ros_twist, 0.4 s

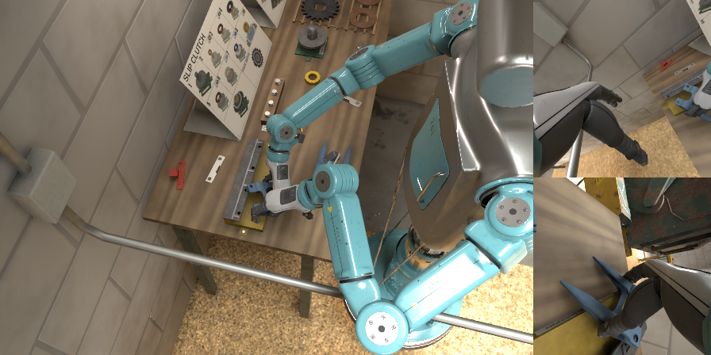R 496 -44 903, 40 8 -91, -31 95 -6, 92, tips 16 -7 124, 21 101 125, 4 99 125. L 451 135 1170, 0 0 -100, -100 0 0, 96, tips 15 12 123, 21 -106 124, 4 -106 125. Base. Camera 420 629 2256, 6 -48 -88, -100 -3 -5

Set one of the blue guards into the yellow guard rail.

right_twist: {linear: {x: -0.001, y: -0.001, z: 0.004}, angular: {x: 0.00, y: 0.00, z: 0.00}}
right_gripper: {position: 0.075}
right_thumb: {thumb_x: 0.001, thumb_y: 0.071, thumb_z: -0.001}
right_index: {index_x: -0.002, index_y: -0.048, index_z: 0.002}
right_middle: {middle_x: 0.000, middle_y: -0.025, middle_z: -0.001}
left_twist: {linear: {x: 0.000, y: 0.000, z: 0.000}, angular: {x: 0.00, y: 0.00, z: 0.00}}
left_gripper: {position: 0.096}
left_thumb: {thumb_x: 0.000, thumb_y: 0.000, thumb_z: 0.000}
left_index: {index_x: 0.000, index_y: 0.000, index_z: 0.000}
left_middle: {middle_x: 0.000, middle_y: 0.000, middle_z: 0.000}
cmd_vel: {linear: {x: 0.000, y: 0.000}, angular: {z: 0.000}}
